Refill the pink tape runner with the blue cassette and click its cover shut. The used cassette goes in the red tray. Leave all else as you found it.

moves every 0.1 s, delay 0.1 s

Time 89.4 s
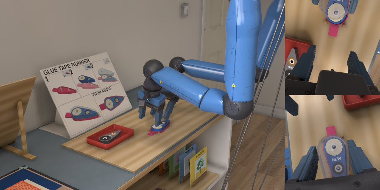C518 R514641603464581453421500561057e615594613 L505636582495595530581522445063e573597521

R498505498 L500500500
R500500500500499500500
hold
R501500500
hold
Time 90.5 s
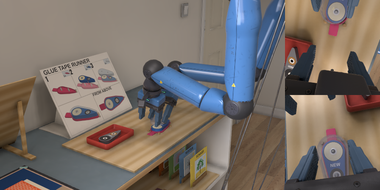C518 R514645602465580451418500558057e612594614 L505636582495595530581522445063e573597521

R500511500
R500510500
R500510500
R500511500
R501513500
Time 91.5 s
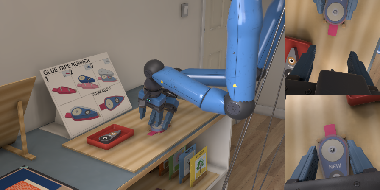C518 R514651602463579450419500559057e612593614 L506636582494595530581522445063e573597521

R500509500
R500504500
R500500500
R500497500
R500497500
hold
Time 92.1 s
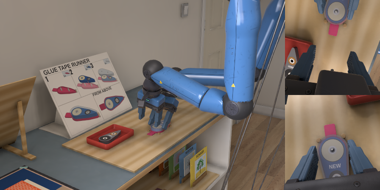C518 R513651602465580451419500559057e612594614 L505636582495595530581522445063e573597521

hold
hold
hold
R500501500
R500503500500500500519
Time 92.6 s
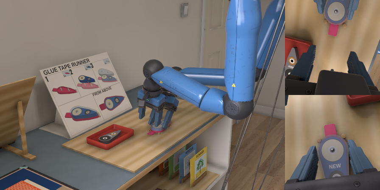C518 R514650602465580451419500559057e612594614 L505636582495595530581522445063e573597521

hold
hold
hold
hold
hold
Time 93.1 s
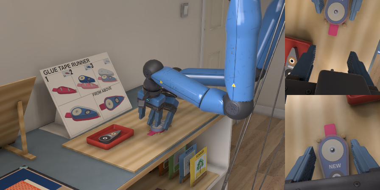C518 R514651602465580451419500559075e612594614 L505636582495595530581522445063e573597521

R500499500
R501491500
R502482501501500500500
R509478506504501500500
R517477511508501499518
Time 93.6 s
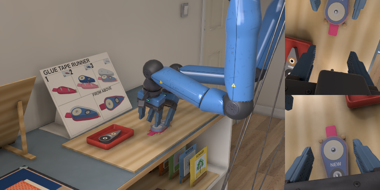C518 R514646603465581453419499559076e613594614 L505636582495595530581522445063e573597521

R526479518513502498500
R533482522516502497500
R535484523516502495500
R533485522514501494500
R526489517511501494500
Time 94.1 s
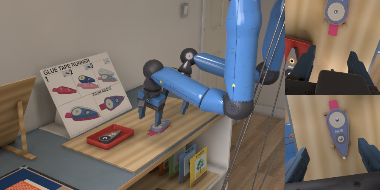C518 R531635613469592476421489560094e625596611 L505636582495595530581522445063e573597521

R518493512507501495500
R508496506504500497500
hold
R500500500
hold
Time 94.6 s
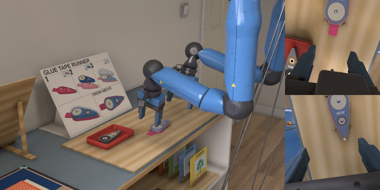C518 R537632617474595485421488559094e628597610 L505636582495595530581522445063e573597521

hold
hold
hold
hold
hold
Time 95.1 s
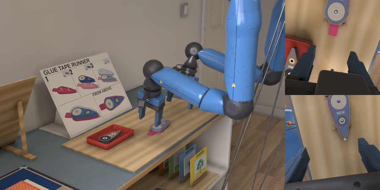C518 R537632617474595485420488559094e628597610 L505636582495595530581522445063e573597521

hold
hold
hold
hold
hold
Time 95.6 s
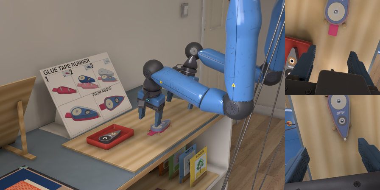C518 R537632617474595485420488559094e628597610 L505636582495595530581522445063e573597521

done
